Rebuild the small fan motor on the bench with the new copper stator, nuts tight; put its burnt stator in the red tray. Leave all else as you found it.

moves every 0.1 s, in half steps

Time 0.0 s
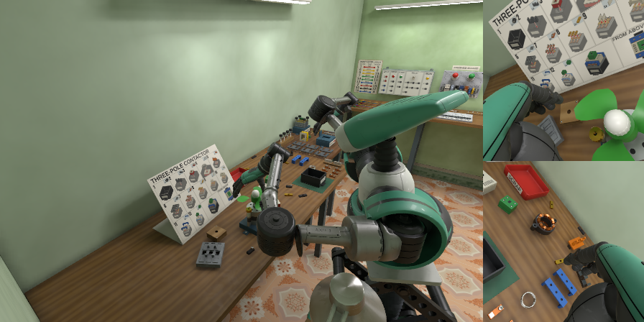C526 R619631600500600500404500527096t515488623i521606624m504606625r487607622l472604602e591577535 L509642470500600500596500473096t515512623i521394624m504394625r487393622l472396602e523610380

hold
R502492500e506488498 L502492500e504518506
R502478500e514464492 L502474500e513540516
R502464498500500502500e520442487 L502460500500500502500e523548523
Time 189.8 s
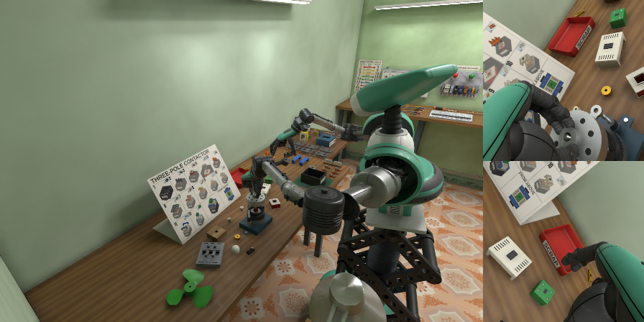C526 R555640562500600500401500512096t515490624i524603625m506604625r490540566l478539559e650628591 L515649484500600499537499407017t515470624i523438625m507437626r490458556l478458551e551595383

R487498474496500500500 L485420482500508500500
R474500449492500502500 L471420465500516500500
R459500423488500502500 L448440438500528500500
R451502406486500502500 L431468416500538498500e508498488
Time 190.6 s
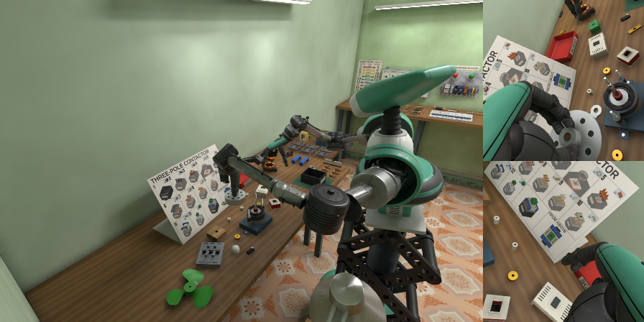C526 R539641530498598483401501513096t515490624i524603625m506604625r490540566l478539559e626635579 L492631457501600500497500400017t515470624i523438625m507437626r490458556l478458551e552594382

R449502402484502505500 L425486411498542500500
R449502404484502505500e446504448 L427486414498540500500e461484573
R449504404484500505500 L437490428498534502500
R449504400484500503500 L450490444498526502500
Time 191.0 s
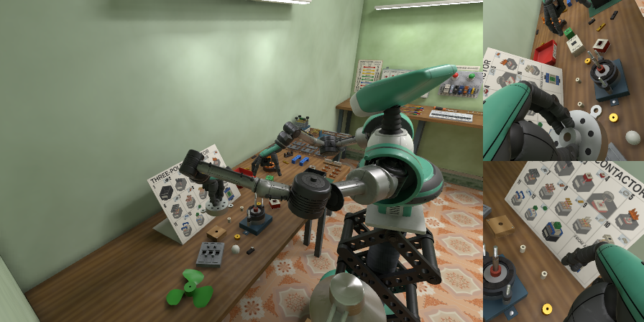C526 R528641509496596472401500513096t515490624i524603625m506604625r490540566l478539559e613636567 L477628439501600501469501405017t515470624i523438625m507437626r490458556l478458551e544592395

R451504400484502503500 L473496467498516500500
R451500402482502505500
R457502417484502505500
R468500435488500504500 L502500500496500502500
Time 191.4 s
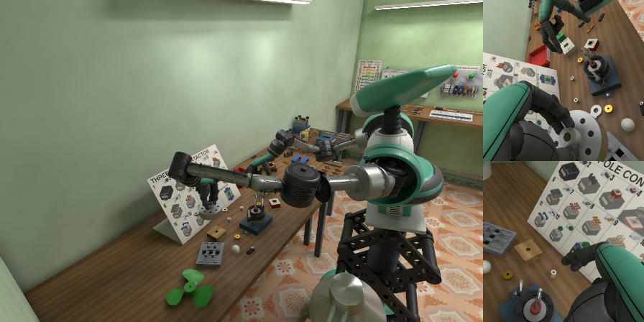C526 R517642489495592461401500514096t515490624i524603625m506604625r490540566l478539559e604636554 L474628435501600500463501407017t515470624i523438625m507437626r490458556l478458551e541591404

R483500465494500502500
R494500488
L500498502
hold
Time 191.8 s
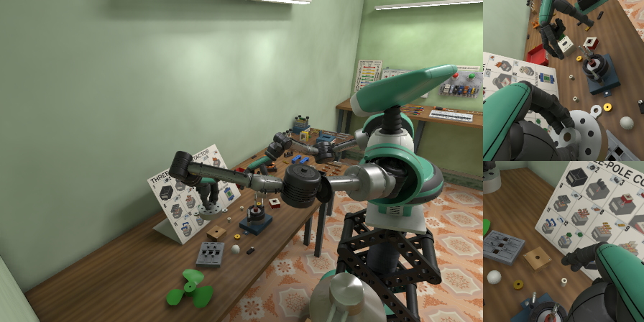C526 R515642484494591458401500514096t515490624i524603625m506604625r490540566l478539559e602636550 L474628435500600499463499407017t515470624i523438625m507437626r490458556l478458551e541591403

hold
hold
hold
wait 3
R502524500
